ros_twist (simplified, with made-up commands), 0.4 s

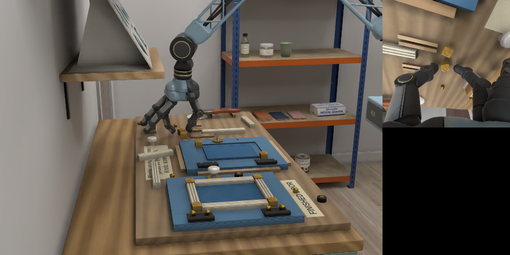R 774 -197 48, 6 -10 -99, 95 30 3, 35, tips 0 -31 176, 30 125 157, 0 28 178, -30 125 157. Base. Camera 743 1292 507, 0 -95 -30, -100 1 -1

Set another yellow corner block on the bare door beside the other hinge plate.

twist: {linear: {x: -0.003, y: 0.002, z: -0.006}, angular: {x: 0.00, y: 0.00, z: 0.00}}
gripper: {position: 0.030}
thumb: {thumb_x: 0.000, thumb_y: 0.008, thumb_z: -0.001}
index: {index_x: 0.000, index_y: 0.000, index_z: 0.000}
middle: {middle_x: 0.000, middle_y: -0.010, middle_z: 0.001}
ring: {ring_x: 0.000, ring_y: 0.000, ring_z: 0.000}
cmd_vel: {linear: {x: 0.000, y: 0.000}, angular: {z: 0.000}}
